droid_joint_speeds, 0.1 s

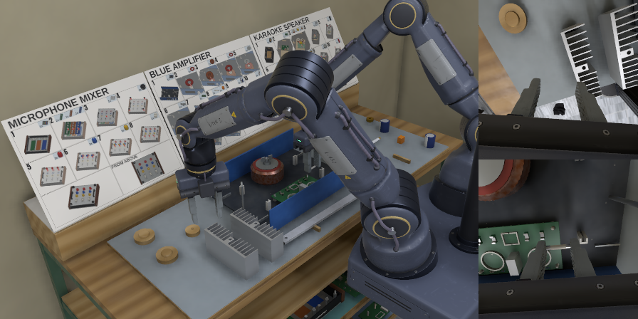R joints -31 49 -12 96 -14 45 33, 466 -41 922, 0 -1 -100, -1 -100 1, 31. L joints 37 18 20 101 -29 59 -30, 411 392 1012, 0 0 -100, -44 -90 0, 46. Torso joints 564. Base. Camera -377 949 1730, 65 -55 -51, -67 -74 -6

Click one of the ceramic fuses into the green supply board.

[-0.36, 0.45, 0.10, -0.56, 0.12, 0.24, 0.37, 0.81, 0.00, 0.00, 0.00, 0.00, 0.00, 0.00, 0.00, 0.58, 0.000, 0.000, 0.000, 0.00]
